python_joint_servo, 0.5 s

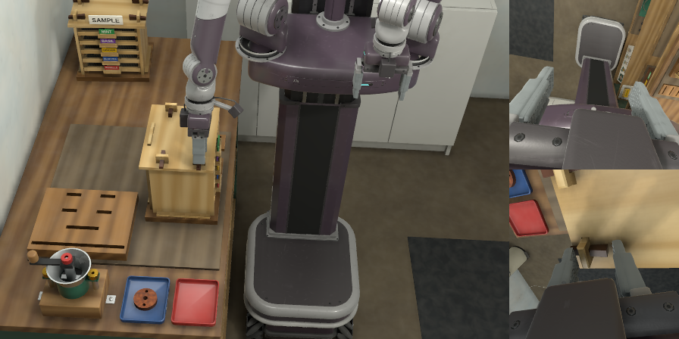R joints 32 -7 61 105 35 12 25, 327 -324 240, 22 0 -98, -98 0 -22, 44. L joints -26 -16 22 124 0 50 26, 273 87 413, 0 0 -100, 0 -100 0, 94. Torso joints 904. Base. Camera 1536 -192 1457, -69 0 -72, -3 100 3
right.servo_j([0.553, -0.123, 1.067, 1.841, 0.607, 0.204, 0.434])
right.gripper.move(0.044)
left.servo_j([-0.446, -0.285, 0.386, 2.167, 0.000, 0.874, 0.446])
left.gripper.move(0.094)
torso.move(0.904)
base.move(0.000, 0.000, 0.000)

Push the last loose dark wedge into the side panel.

right.servo_j([0.568, -0.136, 0.748, 2.057, 0.405, 0.308, 0.630])
right.gripper.move(0.094)
left.servo_j([-0.446, -0.289, 0.393, 2.163, 0.000, 0.876, 0.445])
